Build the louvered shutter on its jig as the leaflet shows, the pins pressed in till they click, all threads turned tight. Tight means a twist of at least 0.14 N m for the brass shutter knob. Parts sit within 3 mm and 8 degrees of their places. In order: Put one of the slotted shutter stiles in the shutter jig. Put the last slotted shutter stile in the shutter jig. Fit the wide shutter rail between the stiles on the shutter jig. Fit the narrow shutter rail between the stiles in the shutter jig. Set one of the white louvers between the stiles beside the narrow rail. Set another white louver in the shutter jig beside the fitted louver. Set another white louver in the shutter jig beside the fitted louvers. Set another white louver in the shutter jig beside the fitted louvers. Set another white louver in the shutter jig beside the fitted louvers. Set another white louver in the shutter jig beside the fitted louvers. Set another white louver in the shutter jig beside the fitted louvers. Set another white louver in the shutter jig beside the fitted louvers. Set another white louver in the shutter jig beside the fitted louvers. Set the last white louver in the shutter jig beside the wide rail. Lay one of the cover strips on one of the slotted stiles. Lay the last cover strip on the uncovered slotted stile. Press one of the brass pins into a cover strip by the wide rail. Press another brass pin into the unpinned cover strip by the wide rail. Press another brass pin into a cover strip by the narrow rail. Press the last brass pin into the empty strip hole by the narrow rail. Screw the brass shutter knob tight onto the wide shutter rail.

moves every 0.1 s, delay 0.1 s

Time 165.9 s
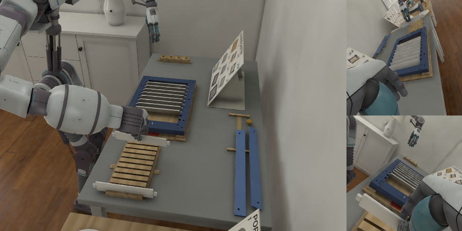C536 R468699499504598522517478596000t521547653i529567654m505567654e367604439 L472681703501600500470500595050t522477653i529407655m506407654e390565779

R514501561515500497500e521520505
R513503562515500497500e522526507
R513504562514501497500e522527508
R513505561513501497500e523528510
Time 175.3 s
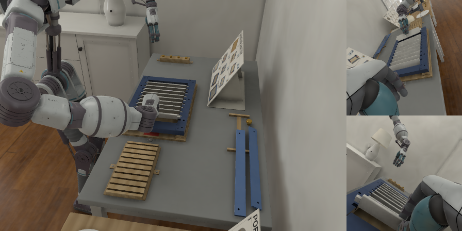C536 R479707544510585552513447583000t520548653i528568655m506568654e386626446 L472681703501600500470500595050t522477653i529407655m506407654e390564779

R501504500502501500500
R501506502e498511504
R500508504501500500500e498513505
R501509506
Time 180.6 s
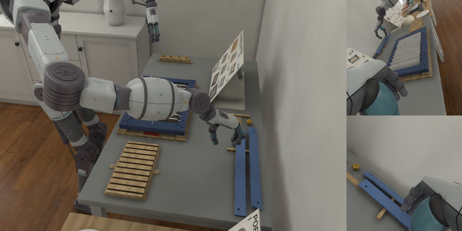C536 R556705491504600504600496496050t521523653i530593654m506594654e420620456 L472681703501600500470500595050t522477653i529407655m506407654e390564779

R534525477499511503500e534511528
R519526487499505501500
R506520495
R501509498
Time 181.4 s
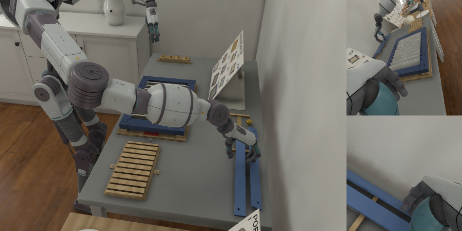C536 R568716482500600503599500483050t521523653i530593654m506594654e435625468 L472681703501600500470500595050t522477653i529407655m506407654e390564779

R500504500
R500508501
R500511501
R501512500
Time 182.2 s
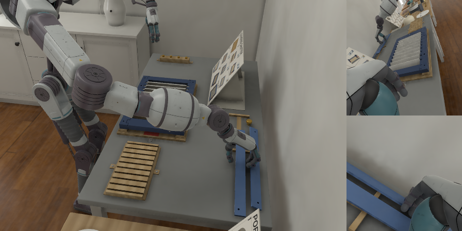C536 R569722482500600503599500483050t521523653i530593654m506594654e436629471 L472681703501600500470500595050t522477653i529407655m506407654e390564779

R503505500
hold
R499502500
hold
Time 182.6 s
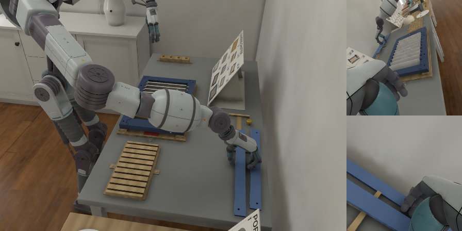C536 R570724482500600503599500483050t521523653i530593654m506594654e438630472 L472681703501600500470500595050t522477653i529407655m506407654e390564779

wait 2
Rt500502500i500499500m500499500
Rt500505500i500496500m500496500
Rt500505500
Rt500504500i500496500m500496500
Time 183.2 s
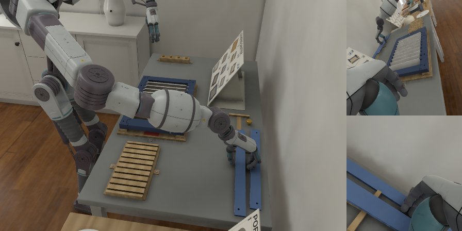C536 R570724482500600503599500483045t521526653i530591654m506591654e438630472 L472681703501600500470500595050t522477653i529407655m506407654e390564779

Rt500504500i500496500m500496500
Ri500496500m500496500
Rt500503500i500496500m500496500
Rt500499500i500501500m500501500
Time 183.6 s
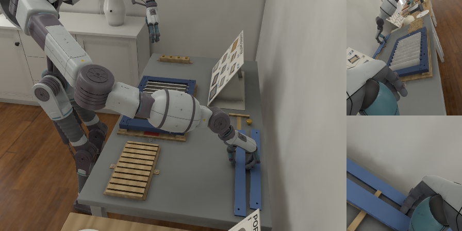C536 R570724482500600503599500483037t521529653i530586654m506587654e438630472 L472681703501600500470500595050t522477653i529407655m506407654e390564779

Rt501506499i500497500m500499500
Rt501514497i500493498m500497499
R500498500t502519495i500489497m500494498
R500491500t501517496
R500480501t501517496i500488497m500493498
R494468506e492482485
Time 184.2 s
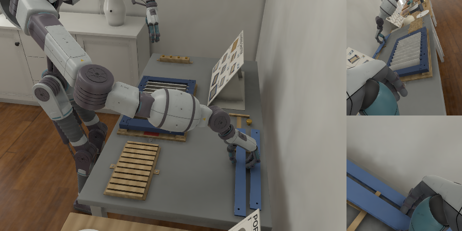C536 R570722482500600503599500483034t522532653i530586654m506586654e437629472 L472681703501600500470500595050t522477653i529407655m506407654e390565779

R486461513
R474462524i499489498
R464470534500500500500
R458480540
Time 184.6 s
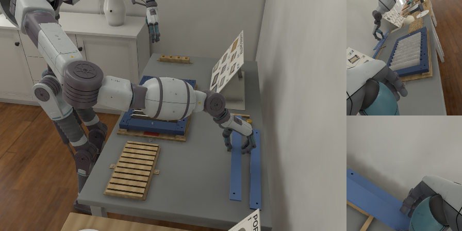C536 R563707489501600503599499483034t521532653i530586654m506586654e431622464 L472681703501600500470500595050t522477653i529407655m506407654e390564779

R457487543500500499500e476495483
R455494544500500499500e479498486
R455497545499500499500e481502489
R454500545e483506493
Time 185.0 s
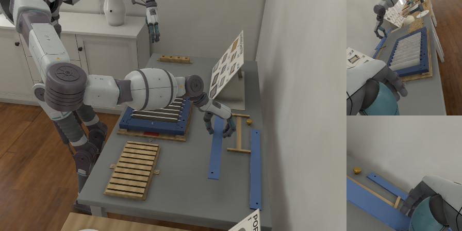C536 R545702507503600502598497483034t521532653i530586654m506586654e421620457 L472681703501600500470500595050t522477653i529407655m506407654e390564779

R455499545500500499500e486506495
R454500545500500499500e488507497
R454503545499500499500e491509499
R455500545e494510501
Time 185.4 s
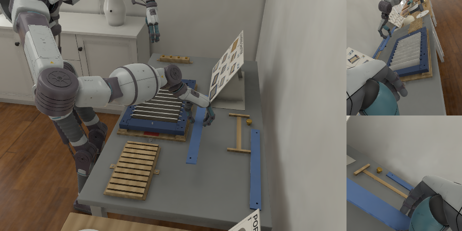C536 R527702525506600501598494482034t521532653i530585654m506586654e414623454 L472681703500600500470500595050t522477653i529407655m506407654e390565779

R455500545500500499500e497512503
R455502545500500499500e500514504
R455501545499500499500e503516507
R456500544499499499500e505518510
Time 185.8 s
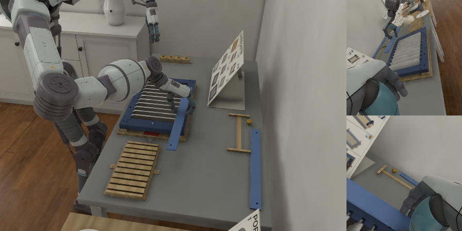C536 R508702544509600500598492482034t521532653i530585654m506586654e412628455 L472681703500600500470500595050t522477653i529407655m506407654e390565779

R455500544499499499500e507520513
R455501545499500499500e510523516
R455500545499500499500e512526520
R455501545499500499500e514529524
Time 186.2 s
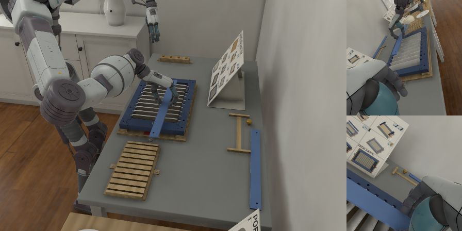C536 R490702562511599499598489482034t521532653i529586654m506586654e415636460 L472681703501600500470500595050t522477653i529407655m506407654e390564779

R455502544499500499500e515531528
R455502544e516533532
R455503545499500500500e516536537
R455505545499500500500e514539541
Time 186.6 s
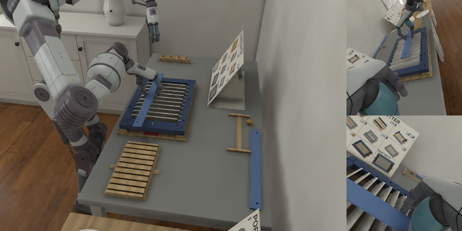C536 R472702581513599498598487482034t521532653i529586654m506586654e420649471 L472681703501600500470500595050t522477653i529407655m506407654e390564779

R458507542e511537542
R468512532e506530534
R479515521e501521523
R490511510
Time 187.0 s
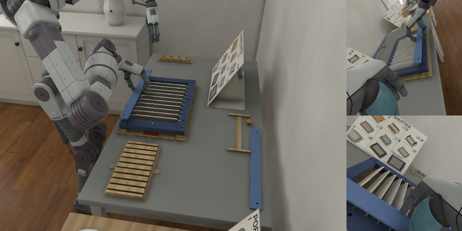C536 R458705595514599497597486482034t521532653i529585654m506586654e425663486 L472681703500600500470500595050t522477653i529407655m506407654e390565779

R497505503
hold
hold
R497504500500499501500
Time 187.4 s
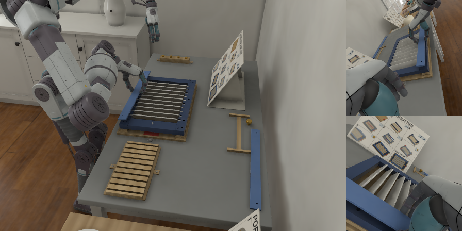C536 R455708598513599497598487482034t521532653i529585654m506586654e424666489 L472681702501600500470500595050t522477653i529407655m506407654e390564779

R495509499500498502500
R496511499
R499510499
R501508500
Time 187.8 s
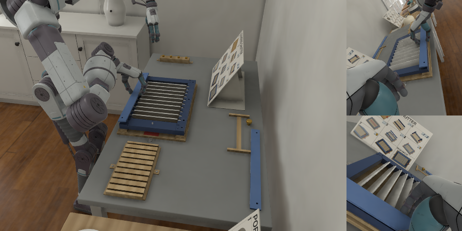C536 R454711598511599497598488484034t521532653i529585654m506586654e423667488 L472681703501600500470500595050t522477653i529407655m506407654e390565779

R502507500
R503505500
R503503499
Re503497498
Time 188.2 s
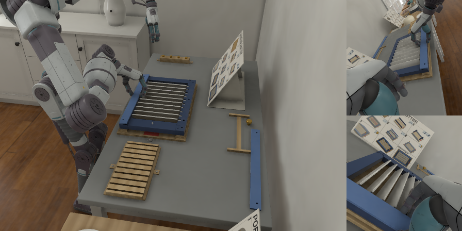C536 R455714598511599497598488484034t521532653i530585654m506586654e422667488 L472681703501600500470500595050t522477653i529407655m506407654e390564779

hold
hold
hold
R500501499500501500500
hold
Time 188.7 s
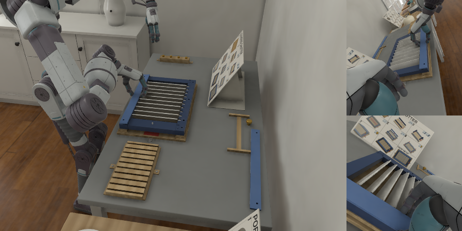C536 R455714597512599498598488484034t521532653i530585654m506586654e423666488 L472681703501600500470500595050t522477653i529407655m506407654e390565779

hold
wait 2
Rt500509499i500494499m500497500
Rt499500500i500499500m500499500
Rt500499500i500501500m500501500
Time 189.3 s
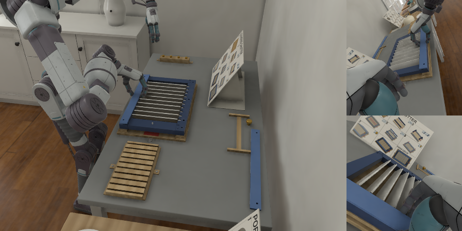C536 R455714597512599498598488484034t521531653i530585654m506586654e422666488 L472681703501600500470500595050t522477653i529407655m506407654e390564779

hold
Rt500500499i500501500m500501500
Rt500499500i500502500m500502500
Rt500497500i500505500m500504500
Ri499505500m500503500
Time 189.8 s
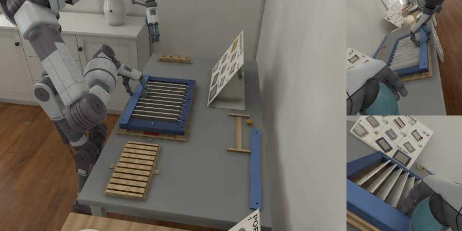C536 R455714597512599498598488484038t521529653i530587654m506588654e422667488 L472681703501600500470500595050t522477653i529407655m506407654e390564779

Ri499505500m500501500
hold
R501495499i499503500
R500484499
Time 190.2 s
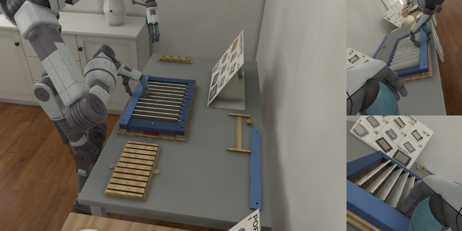C536 R455714597512599498598488484044t521526653i530591654m506590654e422667488 L472681703501600500470500595050t522477653i529407655m506407654e390564779

R500476500i500500501
R500475501t500499500i501498500m500501500e510495503
R500481501
hold
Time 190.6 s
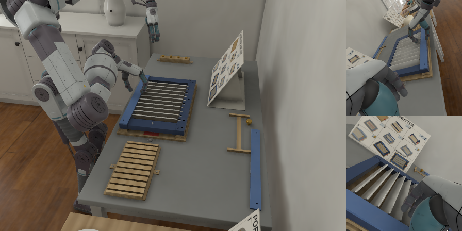C536 R455706597512599498598488483045t521526653i529592655m506590654e424665488 L472681702501600500470500595050t522477653i529407655m506407654e390564779

hold
Rt501499500
hold
Rt500498501i499502501m500499500
Rt500491502i498512503m500490496
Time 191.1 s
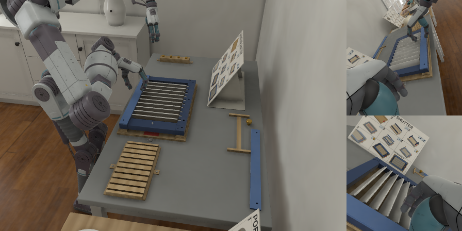C536 R455704597512599498598488483045t521525653i530591654m506591654e426665489 L472681703501600500470500595050t522477653i529407655m506407654e390564779

Rt500477502i495525502m501474475
Rt500468499i493529499m502466452
Rt501471497i494526496m503476447
Rt500482497m502490466
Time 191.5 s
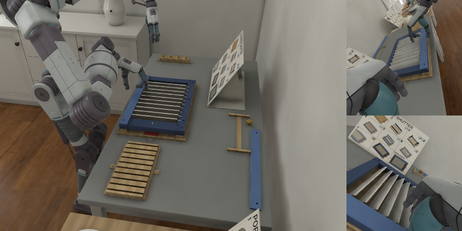C536 R455704597512599498598488483065t521504655i525615657m507564629e426665489 L472681703501600500470500595050t522477653i529407655m506407654e390564779

Rm501497488
Rm500500496
hold
hold
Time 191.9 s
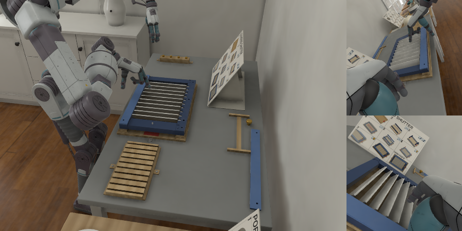C536 R455704597512599498598488483083t521487652i522627654m509554596e426665489 L472681703501600500470500595050t522477653i529407655m506407654e390564779

Rm500500499
hold
R503499497t500507502i499498501
R513497488t500510501i499494501
R526495478t500513501i500491501e497478476
R539495466t500512500i500490500e495468465
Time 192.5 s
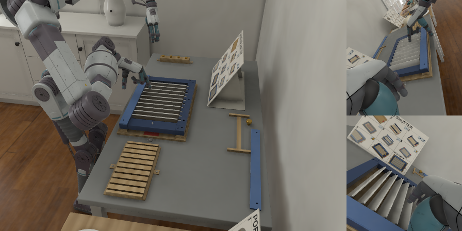C536 R456703597512599498598488483080t521489653i522626654m509554593e425663487 L472681703501600500470500595050t522477653i529407655m506407654e390564779

R548496458t500511500i500490500e491463460
R552499454501501501500t500510500i500490500e487463461
R553499454501501501500t500509499i500490500e487464466
R553499454t500510493i500489494e488466471
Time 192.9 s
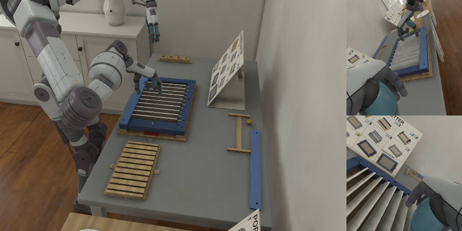C536 R475702580511599497598489483056t522506653i522611655m509554593e422650472 L472681702501600500470500595050t522477653i529407655m506407654e390564779

R553500455500500501500t501511486i501489488e489470476
R553499455500500502500t502510483i502490483e491474480
R553499454t501505489i501497492e493476484
R552501454501501501500t501503492i501497492e495480487
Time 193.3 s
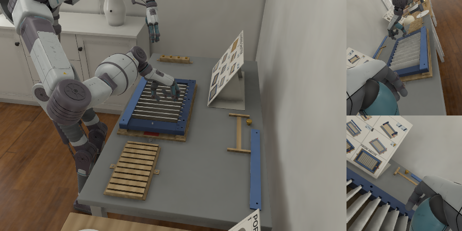C536 R494702563509600497598491483036t522519644i522597646m509554593e418637462 L472681703501600500470500595050t522477653i529407655m506407654e389564779

R553500454501501501500e498482491
R553500454t501501498i501498496e502485494
R553500455500500501500e505487497
R552500456500501501500t501500500e508489500
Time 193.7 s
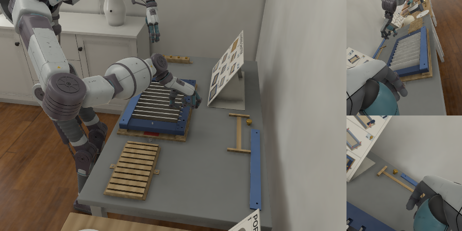C536 R515702544506600498598494482030t524523633i524592635m509554593e418629458 L472681703501600500470500595050t522477653i529407655m506407654e390564779

R553498456501501501500t500501500e510490503
R552501455t499500500e513492505
R552501455500501501500e516494507
R552501455500501501500e520495510
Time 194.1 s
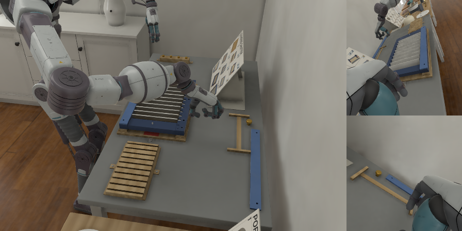C536 R539701523503600499598497481029t524524633i525592635m509554593e422624459 L472681703501600500470500595050t522477653i529407655m506407654e390564779

R553501455500500501500e523495513
R553503455500500501500e525497517
R552506456e529500522
R551512457499501500500e532503527
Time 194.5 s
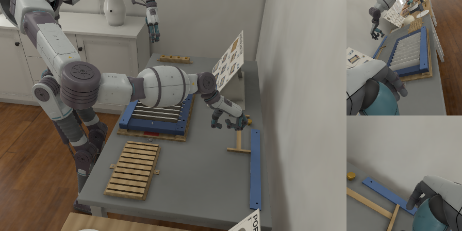C536 R561702504501600500598499480029t524524634i525592635m509554593e431622464 L472681703501600500470500595050t522477653i529407655m506407654e390564779

R549519459499501500500e535507533
R543533464e535514539
R535541471
R520542483
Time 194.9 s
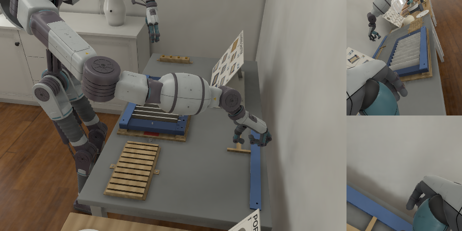C536 R580709486499600501598501479029t524524634i525592635m509554593e445624477 L472681703501600500470500595050t522477653i529407655m506407654e390564779

R508535494
R501521499
R499509501499500500500
hold
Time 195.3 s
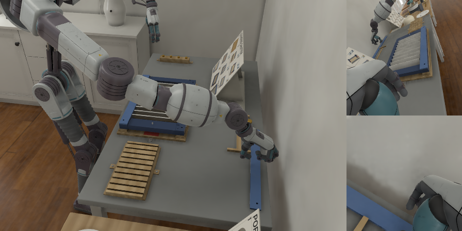C536 R586722481500600500598500479029t524524634i525592635m509554593e452631488 L472681703500600500470500595050t522477653i529407655m506407654e390564779

hold
hold
hold
R501500501
